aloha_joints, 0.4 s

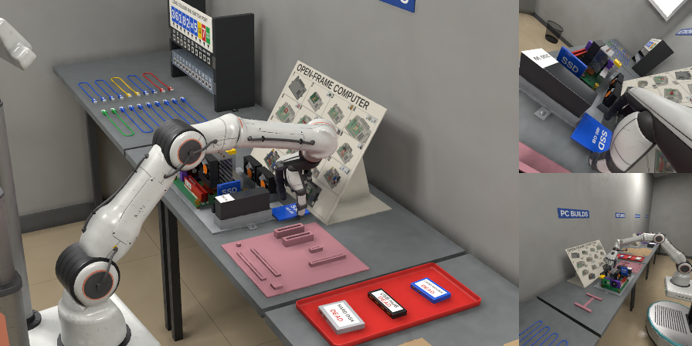R joints 0 38 69 19 82 -121, 732 146 838, 9 4 -100, 13 99 5, 54, tips 21 15 177, 22 118 179, 9 62 106, -14 57 94, -30 55 85. Torso joints 324. Base. Camera -474 -1521 1888, 50 76 -42, 84 -55 0
[-0.001, 0.657, 1.196, 0.327, 1.431, -2.120, 0.40, 0.021, 0.015, 0.177, 0.022, 0.118, 0.179, 0.009, 0.062, 0.106, -0.014, 0.057, 0.094, -0.030, 0.055, 0.085, 0.324, 0.000, 0.000, 0.000]

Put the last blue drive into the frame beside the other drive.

[-0.016, 0.712, 1.094, 0.243, 1.470, -2.071, 0.40, 0.021, 0.014, 0.177, 0.022, 0.118, 0.179, 0.009, 0.062, 0.106, -0.014, 0.057, 0.094, -0.030, 0.055, 0.084, 0.324, 0.000, 0.000, 0.000]
